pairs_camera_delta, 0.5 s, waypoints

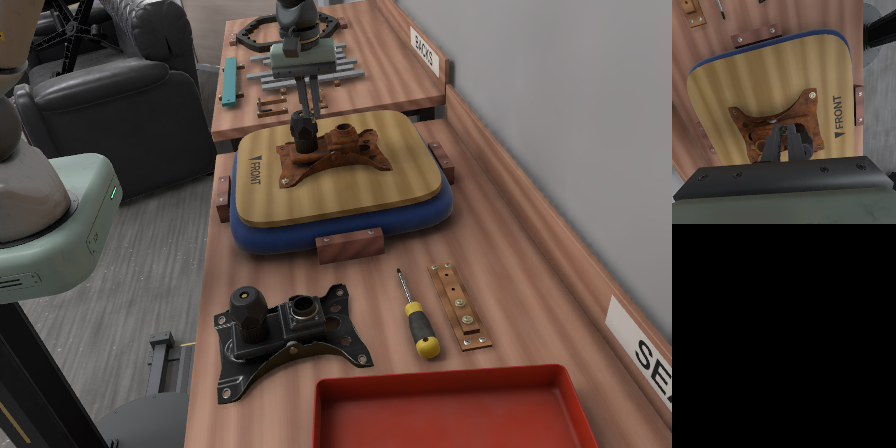R -45 -212 1001, 11 81 58, -99 8 7, 9. Base. Camera 624, -11 -81 -58

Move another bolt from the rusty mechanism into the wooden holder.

position x=+110 y=+133 z=-81 rotation rx=-0.1 ry=+0.1 rz=-0.1 grip=-9 | base forward=+0 left=+0 turn_left=+0.0
